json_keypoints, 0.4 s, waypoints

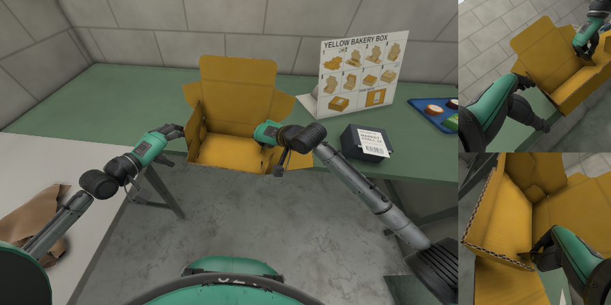R 526 -85 48, 42 -12 -90, 50 86 12, 0, tips 11 41 122, 17 51 125, 6 45 62, -10 43 56, -22 42 51. L 448 197 95, 57 -29 -77, -68 35 -64, 96, tips 16 10 124, 21 -97 126, 4 -104 125, -13 -105 121, -28 -103 103. Base. Head 4 46. Camera 124 6 504, 61 5 -79, 7 -100 -1
{"right": {"points": [475.0, -71.1, 155.6, 520.6, -93.7, 46.5, 530.6, -76.6, 48.9], "thumb": [10.7, 41.3, 121.8], "index": [16.8, 50.8, 124.8], "middle": [6.2, 44.8, 62.5], "ring": [-10.0, 43.0, 56.1], "little": [-21.9, 41.8, 50.6]}, "left": {"points": [379.8, 232.3, 187.1, 408.9, 217.1, 58.0, 487.9, 177.1, 132.2], "thumb": [15.5, 10.0, 123.7], "index": [20.5, -96.7, 126.2], "middle": [3.8, -104.3, 125.4], "ring": [-12.6, -104.9, 121.4], "little": [-28.2, -103.0, 103.0]}, "base": [0.0, 0.0, 0.000], "head": [0.071, 0.802]}

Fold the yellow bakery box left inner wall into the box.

{"right": {"points": [477.1, -71.5, 144.9, 520.3, -95.1, 35.0, 530.4, -77.9, 37.1], "thumb": [21.6, 77.2, 100.8], "index": [26.2, 11.6, 96.2], "middle": [6.2, 44.8, 63.1], "ring": [-10.2, 42.8, 56.0], "little": [-21.6, 41.9, 50.5]}, "left": {"points": [373.6, 194.8, 184.0, 403.0, 182.1, 54.8, 484.5, 146.8, 128.1], "thumb": [15.8, 9.4, 123.8], "index": [20.5, -95.2, 127.2], "middle": [3.7, -104.2, 125.3], "ring": [-12.6, -104.5, 121.3], "little": [-28.2, -102.6, 103.3]}, "head": [0.069, 0.802]}
